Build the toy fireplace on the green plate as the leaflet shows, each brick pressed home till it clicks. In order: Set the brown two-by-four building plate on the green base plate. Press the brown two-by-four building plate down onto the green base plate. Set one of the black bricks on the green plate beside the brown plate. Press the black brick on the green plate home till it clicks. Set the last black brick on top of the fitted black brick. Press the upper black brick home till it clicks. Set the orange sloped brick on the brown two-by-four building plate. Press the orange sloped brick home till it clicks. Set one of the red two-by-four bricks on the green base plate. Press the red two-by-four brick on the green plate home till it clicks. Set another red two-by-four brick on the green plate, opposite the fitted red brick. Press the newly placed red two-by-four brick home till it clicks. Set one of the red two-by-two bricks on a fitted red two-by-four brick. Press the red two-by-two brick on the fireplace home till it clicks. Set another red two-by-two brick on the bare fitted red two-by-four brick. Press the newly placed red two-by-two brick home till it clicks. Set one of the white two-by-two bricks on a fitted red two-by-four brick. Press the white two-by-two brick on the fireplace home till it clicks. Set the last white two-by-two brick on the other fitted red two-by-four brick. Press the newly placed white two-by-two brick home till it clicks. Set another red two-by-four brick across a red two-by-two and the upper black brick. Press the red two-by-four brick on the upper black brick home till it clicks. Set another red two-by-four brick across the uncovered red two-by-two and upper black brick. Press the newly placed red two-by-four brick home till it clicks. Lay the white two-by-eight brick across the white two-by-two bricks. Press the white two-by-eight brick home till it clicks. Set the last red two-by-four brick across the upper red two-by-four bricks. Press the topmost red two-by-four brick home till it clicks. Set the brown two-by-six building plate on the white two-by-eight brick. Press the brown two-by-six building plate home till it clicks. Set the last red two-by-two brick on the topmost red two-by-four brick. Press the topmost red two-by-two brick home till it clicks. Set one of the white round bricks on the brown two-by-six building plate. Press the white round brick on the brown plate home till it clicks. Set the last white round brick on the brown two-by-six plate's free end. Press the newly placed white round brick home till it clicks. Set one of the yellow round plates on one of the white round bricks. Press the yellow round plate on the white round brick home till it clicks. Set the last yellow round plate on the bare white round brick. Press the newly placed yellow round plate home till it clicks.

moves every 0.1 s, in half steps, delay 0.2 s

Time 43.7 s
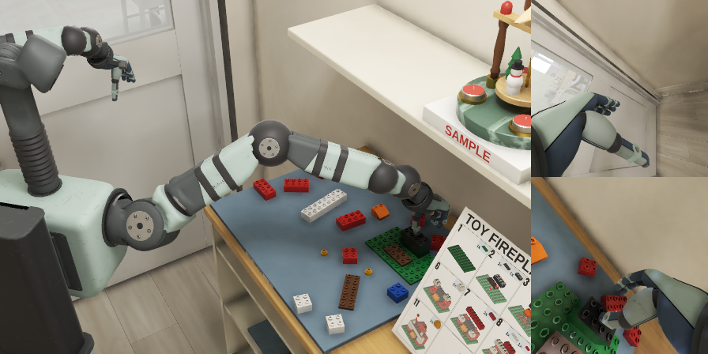C538 R578752521499600500586501551042t514512605i520566605m505567605r492534555e492680507 L394711621500600499473499404081t513510603i518411604m503411605r489410602e330654559

R492454508t500499499
R476456526500498498500t499501499
R458470546t498501499
R441494571500496500500
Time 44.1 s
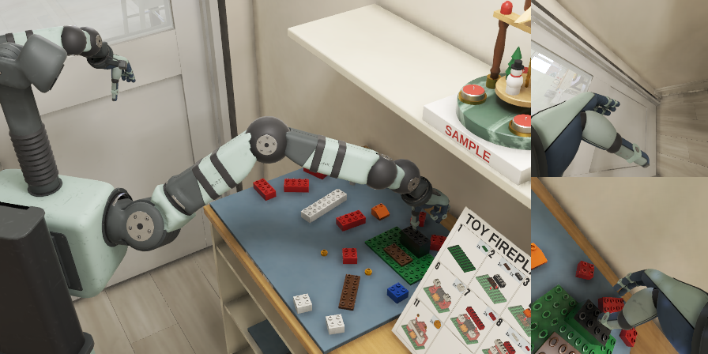C538 R578748521500600500586500551043t515511605i520566605m505567605r492534555e490678507 L394711621500600499473499404081t513510603i518411604m503411605r489410602e330654559

R431514585500494500500e457482572
R431528587500494500500e459492574
R437534577
R452530554502496502500
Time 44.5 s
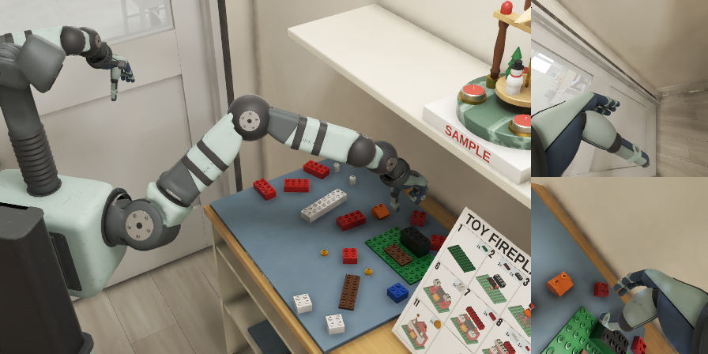C538 R566745536500600500584500554042t513512604i520566605m505567605r492534555e481671519 L394711621500600499473499404081t513510603i518411604m503411605r489410602e330654559

R470522532
R486510514
R494502504
hold
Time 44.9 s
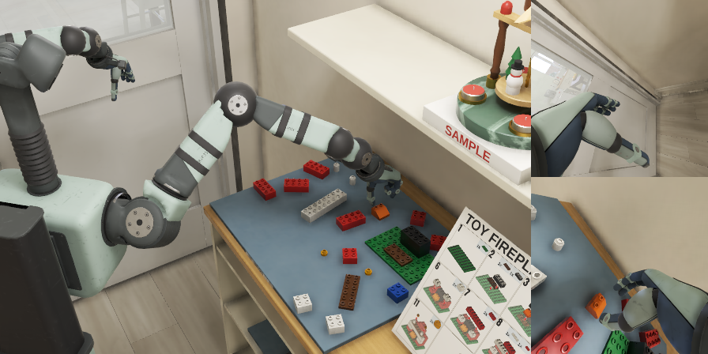C538 R557751548500600500583500556042t513512604i520566605m505567605r492534555e476671528 L394711621500600499473499404081t513510603i518411604m503411605r489410602e330654559

hold
R498522498498500498500
R500542498
R500542498500502500500
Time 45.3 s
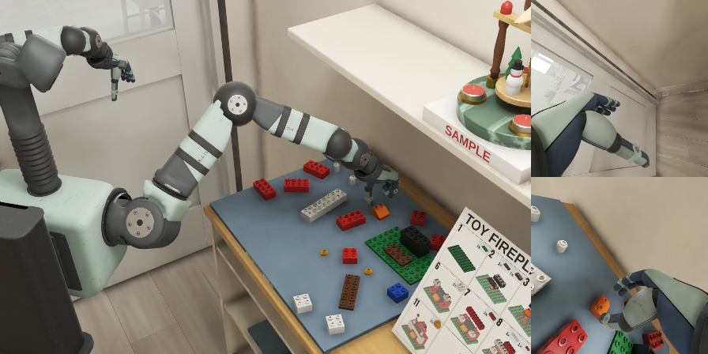C538 R556752550500600500583500556042t513512604i520566605m505567605r492534555e475671529 L394711621500600499473499404081t513510603i518411604m503411605r489410602e330654559

R500528498
R498512498
hold
hold
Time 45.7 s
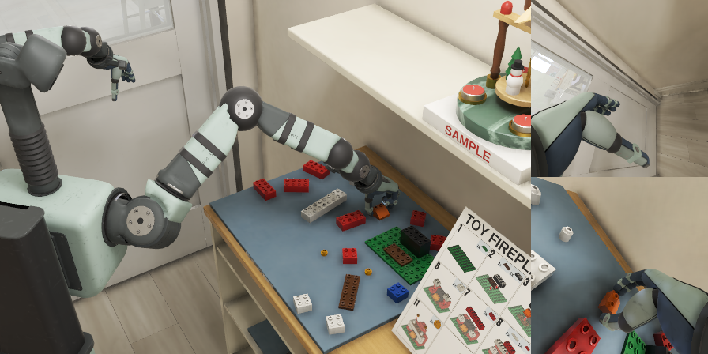C538 R556761549500600500583500555042t513512604i520566605m505567605r492534555e478675531 L394711621500600499473499404081t513510603i518411604m503411605r489410602e330654559

hold
R498498498t500502500i500498500m500499500
Rt500505500i500495500m500496500
Rt500508500i500492500m500492500
Rt500511500i500490500m500490500
Rt500510500i500490500m500489500
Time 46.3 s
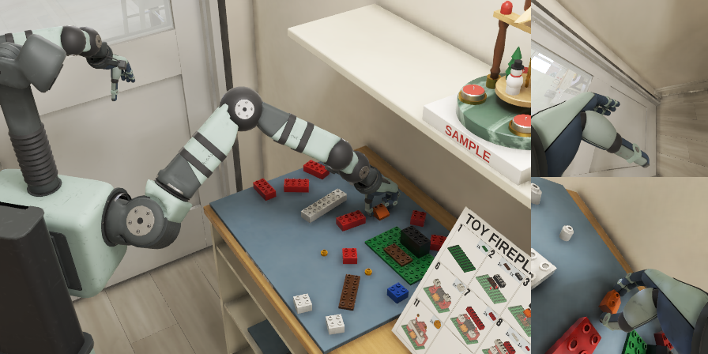C538 R556761549500600500583500555039t513513604i520565605m505565605r492534555e478675531 L394711621500600499473499404081t513510603i518411604m503411605r489410602e330654559

Rt500501500i499499500m500501500
Rt501507498i499497498m500498498r500500499
Rt501515496i499495498m500496497r500500497
Rt502516496i499493498m500493498
